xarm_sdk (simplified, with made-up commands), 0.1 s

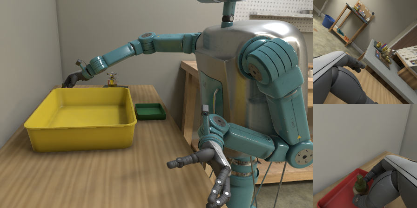R 748 -418 46, 61 28 -74, 42 -91 0, 18, tips 15 24 124, 15 69 126, 7 45 63. L 362 400 78, 88 46 -13, 47 -87 17, 96, tips 15 12 123, 21 -106 124, 4 -106 125. Base. Camera 522 797 390, -19 -93 -33, -98 18 4
right.set_servo_cartesian([748.3, -417.6, 45.8, 179.8, -42.0, 25.1])
right.set_gripper_position(162)
right.move_thumb(15.0, 23.6, 124.2)
right.move_index(14.8, 68.8, 125.6)
right.move_middle(6.9, 44.8, 62.9)
left.set_servo_cartesian([362.1, 399.5, 78.1, 128.3, -77.8, 79.8])
left.set_gripper_position(850)
left.move_thumb(15.1, 11.9, 123.1)
left.move_index(21.2, -105.6, 124.3)
left.move_middle(4.1, -106.2, 125.3)
base.move(0.0, 0.0, 0.0)

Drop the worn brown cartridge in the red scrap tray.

right.set_servo_cartesian([748.3, -417.6, 53.2, 179.9, -42.0, 25.0])
right.set_gripper_position(176)
right.move_thumb(15.1, 22.2, 124.2)
right.move_index(14.8, 70.8, 125.6)
right.move_middle(6.9, 44.8, 62.8)
left.set_servo_cartesian([362.2, 399.5, 78.2, 128.3, -77.8, 79.8])
base.move(-0.1, 0.1, 0.0)
